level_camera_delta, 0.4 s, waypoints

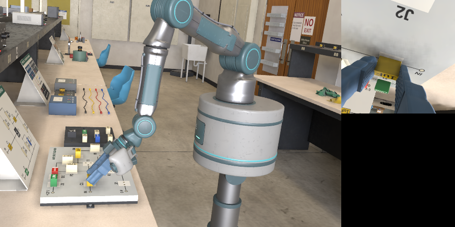R -209 542 1170, -62 77 -15, 23 0 -97, 36. Base. Camera 597, 2 24 97, 100 -9 0

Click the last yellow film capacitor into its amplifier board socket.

R499500501500500499515 B500500500
